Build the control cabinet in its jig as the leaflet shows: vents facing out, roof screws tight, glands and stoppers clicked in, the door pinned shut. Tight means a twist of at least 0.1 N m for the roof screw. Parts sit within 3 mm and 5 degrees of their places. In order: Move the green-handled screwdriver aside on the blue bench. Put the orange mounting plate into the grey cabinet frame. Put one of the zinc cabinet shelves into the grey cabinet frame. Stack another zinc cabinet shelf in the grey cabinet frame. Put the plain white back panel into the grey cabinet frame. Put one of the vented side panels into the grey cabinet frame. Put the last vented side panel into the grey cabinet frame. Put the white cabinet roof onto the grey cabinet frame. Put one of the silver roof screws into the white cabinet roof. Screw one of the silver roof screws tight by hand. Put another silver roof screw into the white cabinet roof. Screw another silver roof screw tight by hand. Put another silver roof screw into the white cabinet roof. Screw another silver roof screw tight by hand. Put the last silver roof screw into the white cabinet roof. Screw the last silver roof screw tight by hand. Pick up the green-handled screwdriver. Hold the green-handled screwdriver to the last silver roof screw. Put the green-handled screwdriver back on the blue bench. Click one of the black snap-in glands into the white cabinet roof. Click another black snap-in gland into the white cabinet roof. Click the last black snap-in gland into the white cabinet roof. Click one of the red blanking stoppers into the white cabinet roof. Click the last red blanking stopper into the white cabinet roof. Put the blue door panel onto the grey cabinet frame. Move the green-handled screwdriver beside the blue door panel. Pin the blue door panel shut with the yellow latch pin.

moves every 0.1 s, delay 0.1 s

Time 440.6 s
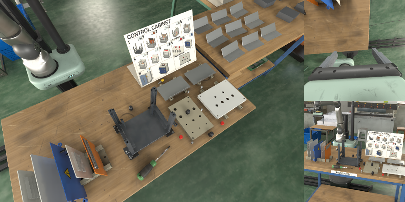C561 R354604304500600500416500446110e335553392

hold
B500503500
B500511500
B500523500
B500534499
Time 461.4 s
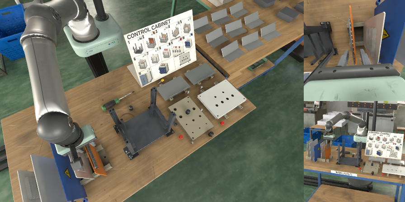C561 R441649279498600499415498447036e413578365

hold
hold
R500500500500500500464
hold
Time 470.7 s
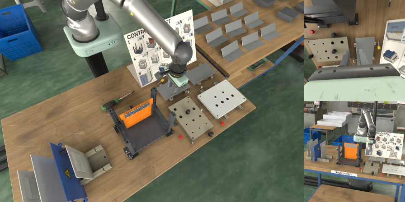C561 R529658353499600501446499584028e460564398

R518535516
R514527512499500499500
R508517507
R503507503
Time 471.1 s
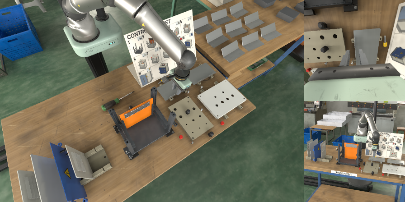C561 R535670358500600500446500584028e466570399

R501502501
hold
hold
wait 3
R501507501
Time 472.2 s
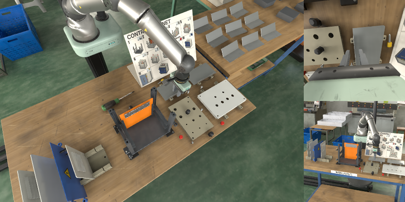C561 R537678359500600501447500585028e468575399

R500510500
R500505500
hold
hold
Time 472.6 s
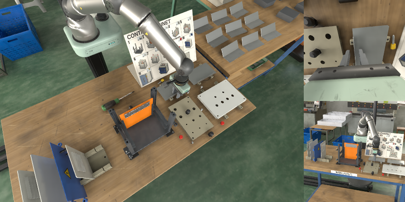C561 R537681359500600500446500584028e469577399

R500500500500500500472
hold
hold
hold
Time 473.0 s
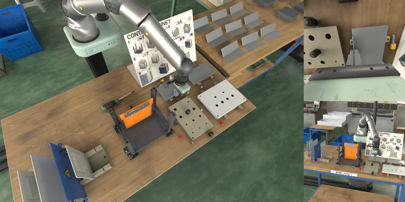C561 R537681359500600500446500584001e469577399

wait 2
R500491500
R499481499
R498467497e490484500
R497457495
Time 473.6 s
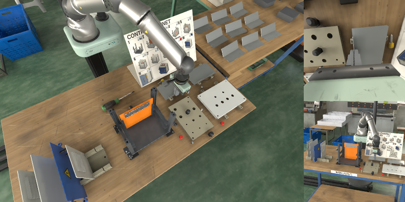C561 R536675359500600500446500584001e467572399

R496450493
R496448493
R496447492
R495447492
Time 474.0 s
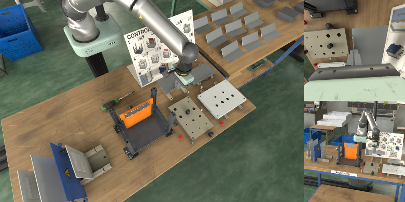C561 R535656356500600500446500584001e463565400

R495448493
R495448492
R494449488500500500500
R492452483498500499500
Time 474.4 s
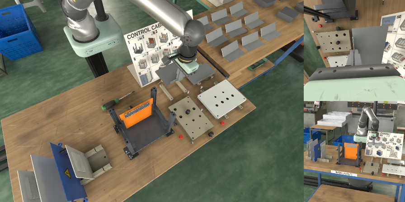C561 R533633353500600500446500584001e458558402

R488458474496500497500
R484465465494500496500
R482476457492500495500
R481486453490500494500
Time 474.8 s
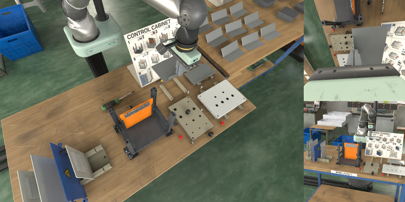C561 R527614342504600494446507584001e454555401

R479494451489500493500e480492488
R479498449489500493500
R478499449489500493500
R479500450489500493500
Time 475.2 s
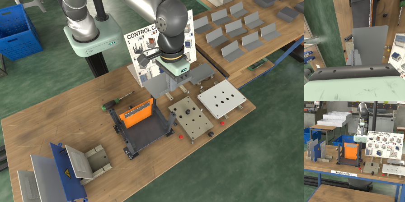C561 R517610317515596476448528581001e444552395

R478500450489500493500
R479500449489500493500
R482500448489500492500
R487500448489500492500
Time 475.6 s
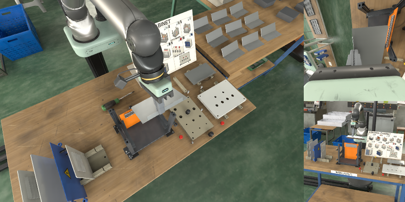C561 R508610298523590463452544576001e439553391

R501503449488500492500
R515507452488500492500
R519520464492500495500
R515532478
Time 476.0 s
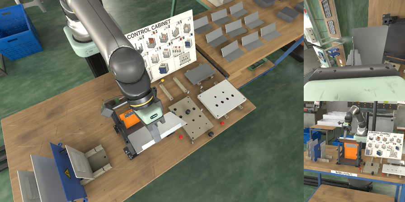C561 R508611276533579448458562566001e438563382

R509539490500500500500
R503544498502500501500
R500545501503500502500
R500545502504500502500
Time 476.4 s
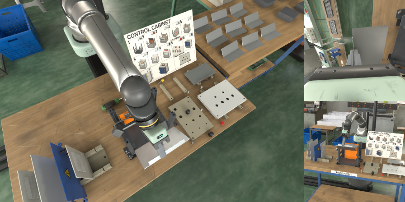C561 R511628269534578447458563566001e442575376

R500544501504500502500
R499541501504500502500
R500533501503500502500
R500522501
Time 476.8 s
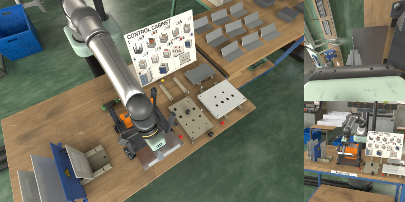C561 R511649270531582452456557570001e445586373

R500510501501500501500
hold
R500500500
hold
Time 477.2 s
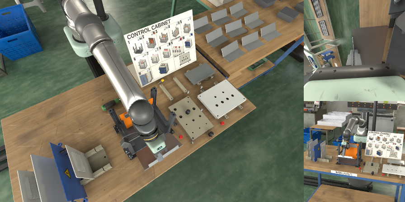C561 R511653270530583453455555570001e445588372

hold
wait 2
R498501506503500501500
R496502511506500503500
R493505514508500505500
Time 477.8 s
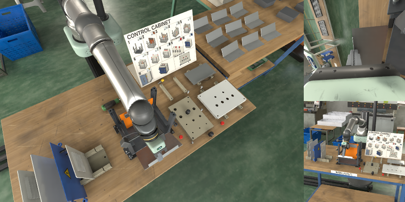C561 R511654271529584455455554571001e445588372

R490508517510500506500
R487511520512500508500
R485512522513500509500
R485514524514500509500
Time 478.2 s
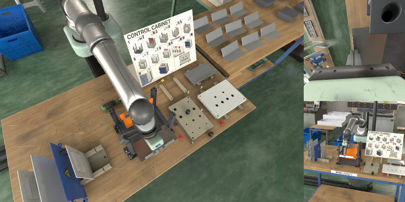C561 R507657278521592468451539578001e446588372

R484514525514500509500
R485514524514500509500
R486513521513500508500
R490511516510500507500
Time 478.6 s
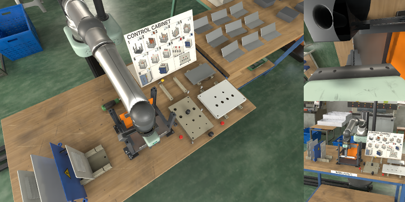C561 R500663289508599488447515584001e447593371

R493508511507500505500
R497507507504500503500
R498506503502500501500
hold
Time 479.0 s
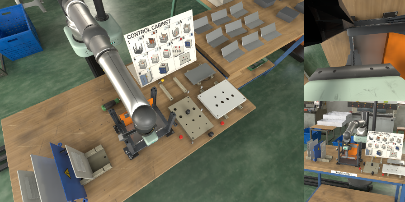C561 R497667294501600499447501584001e448599371

R499502500501500500500
hold
hold
R500502500500500500514
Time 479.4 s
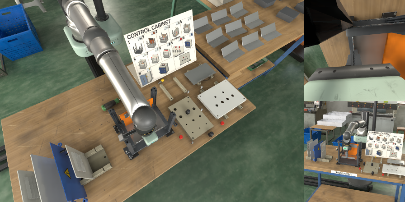C561 R497667294500600500446500584001e448601370

R500502500500500500513
hold
hold
hold
hold
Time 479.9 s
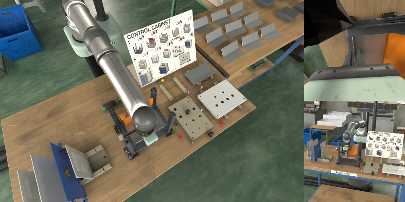C561 R497668294500600500446500584014e448601370

R499491501
R499481502
R498471504
R497464505
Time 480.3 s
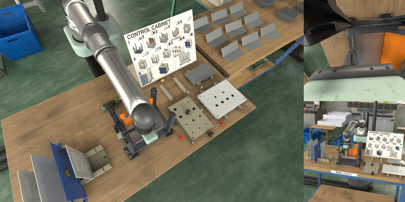C561 R496662295501600500446500584014e448597371

R495456506
R495452507e491471505
R496451509500499500500
R498452511500496500505
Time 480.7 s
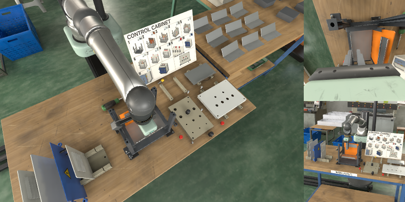C561 R495643298501600500446501584014e445584373

R504457516500488499500
R511463521500479497500
R518470528500469496500
R524476534500462495503
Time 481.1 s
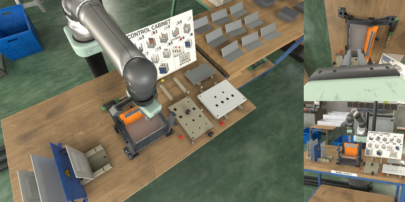C561 R499623308505600500423504563019e442568380

R528479537499458494500
R528481537499457494503
R529485538499457494500
R531490538498457494500
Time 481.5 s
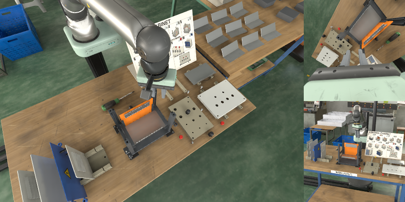C561 R510616322512599503401511512025e441560385

R533495538497457494500
R533502538496458494503
R534510537496460493500
R535515536495463493500e505503501
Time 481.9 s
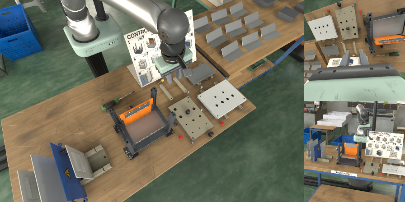C561 R527616341518598508421519442028e443557390

R535521533494466493500
R534524531494467492500
R534525532495468492500
R534525532495469493500
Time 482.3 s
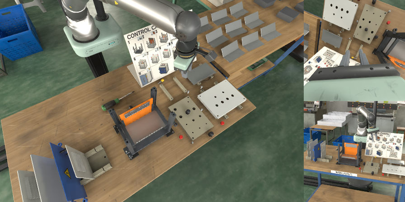C561 R542626355525596510462519409028e447561390

R534526531494469493500
R534526532494469492500
R533525532494470492500
R533526531494470492500
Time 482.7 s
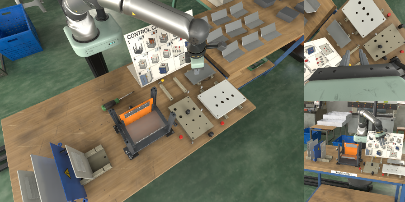C561 R557637369529595514510512401028e456569390

R532529530495472493500
R530532528496476494500
R528536524496481495500
R526539521497486496500
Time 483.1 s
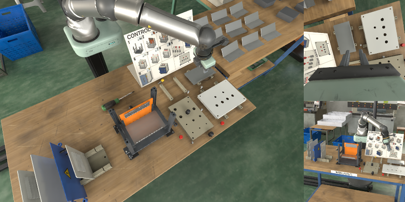C561 R570649380531593519544503410028e463578391

R522540517498492498500
R517538513499497499500
R512530509
R508520505
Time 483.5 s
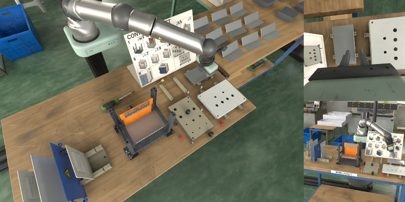C561 R579666387531593520553500415028e473592395

R504509501
hold
R499500500
R499500500
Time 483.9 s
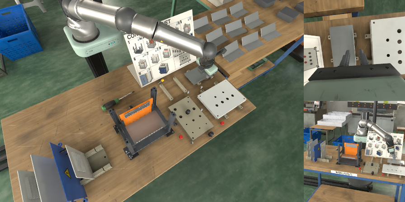C561 R580670387532593520553500415028e476596397

hold
hold
hold
R500507499500499500500
R499515498
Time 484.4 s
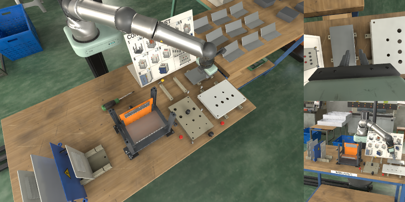C561 R580670387532593520553500415028e475596396

R501520500
R502519501
R504516502
R503511502
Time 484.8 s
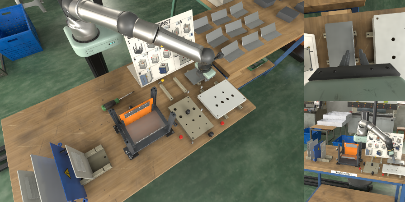C561 R581679387531593520554500416028e477603397

R502505502
R501502501
hold
hold
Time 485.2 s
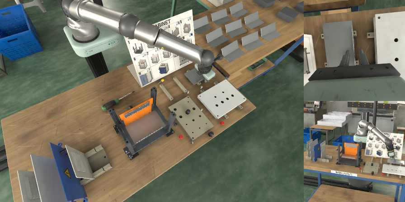C561 R581680388532593520554500416028e478604398

R500500500500500500472
hold
hold
hold
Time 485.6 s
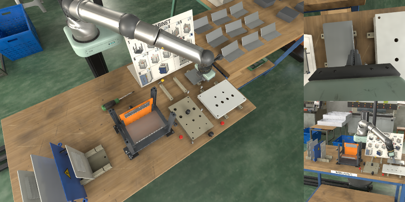C561 R581681388532593520554500416001e478604398

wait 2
R500491500
R499480499
R494468495e490480492
R488459491
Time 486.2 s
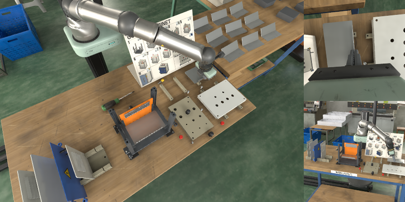C561 R581675387532593520554500416001e477601398

R485453488
R484451488
R484451488
R484451487
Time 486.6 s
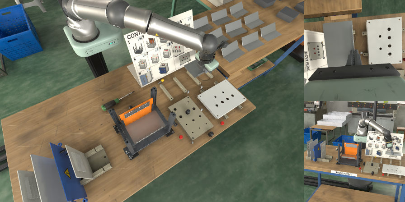C561 R574654382532593520554500416001e470588393

R484451488
R484451487
R484451487
R484452488
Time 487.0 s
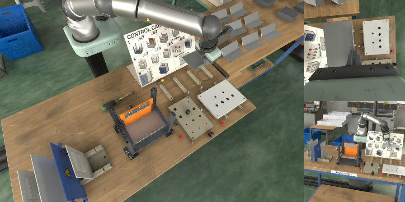C561 R567632377532593520554500416001e463576392

R485454488
R486458489
R490468492
R493479495
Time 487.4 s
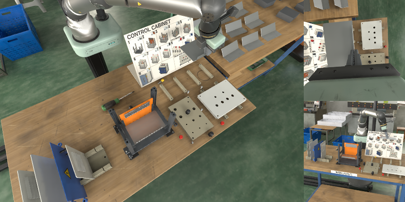C561 R561613372532593520554500416001e458568393

R497490497
hold
hold
hold
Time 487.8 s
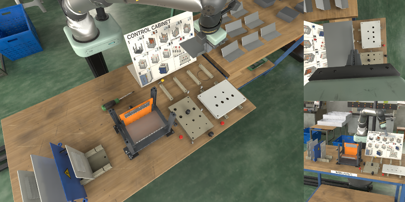C561 R559609371531593520554500416001e458567393

B500498500
B500491500
B500477500
B500462500
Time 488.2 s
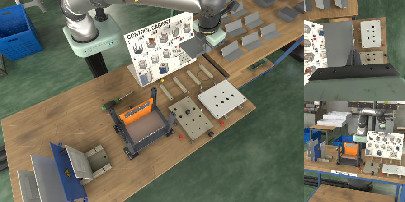C561 R557609370531593520554500416001e457567393

B501451499
B501446499
B500449500
B500457500
